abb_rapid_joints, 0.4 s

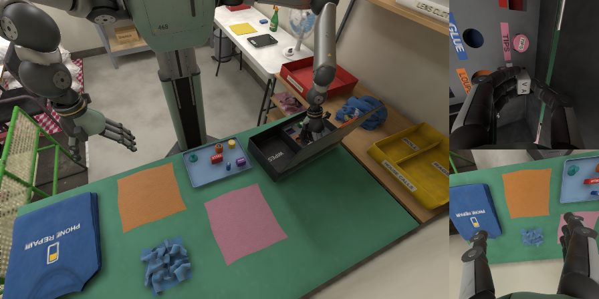R joints 134 46 -136 106 -71 24 52, 515 -324 356, 0 0 -100, 0 100 0, 126, tips 0 -75 145, 23 74 147, 0 74 147, -23 74 147. L joints 88 63 -124 92 -38 -14 -58, 566 448 87, 34 6 -94, 93 9 35, 19, tips 0 17 145, 23 -15 146, 0 -19 147, -23 -16 146. Torso joints 834. Base. Camera 955 -128 820, -55 21 -81, 35 94 0
T_ROB_R: MoveAbsJ [134.4,46.5,-136.4,106.3,-70.7,24.5,51.8], vmax, fine, tool0;
T_ROB_R: g_MoveTo 126.1;
T_ROB_R: Set_thumb [0.0,-75.3,145.1];
T_ROB_R: Set_index [23.0,73.6,146.7];
T_ROB_R: Set_middle [0.0,73.6,146.7];
T_ROB_R: Set_ring [-23.0,73.6,146.7];
T_ROB_L: MoveAbsJ [87.9,63.0,-123.6,91.7,-38.0,-14.2,-58.3], vmax, fine, tool0;
T_ROB_L: g_MoveTo 19.1;
T_ROB_L: Set_thumb [0.0,17.3,145.2];
T_ROB_L: Set_index [23.0,-14.6,145.5];
T_ROB_L: Set_middle [0.0,-19.5,146.9];
T_ROB_L: Set_ring [-23.0,-16.3,146.2];
Set_torso [834.3];
Set_base [0.0,0.0,0.0];

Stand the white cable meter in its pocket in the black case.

T_ROB_L: MoveAbsJ [87.8,62.8,-123.5,91.7,-38.0,-14.3,-58.1], vmax, fine, tool0;
T_ROB_L: g_MoveTo 3.8;
T_ROB_L: Set_thumb [0.0,12.6,143.6];
T_ROB_L: Set_index [23.0,-14.0,146.1];
T_ROB_L: Set_middle [0.0,-11.9,144.8];
T_ROB_L: Set_ring [-23.0,-15.6,146.1];
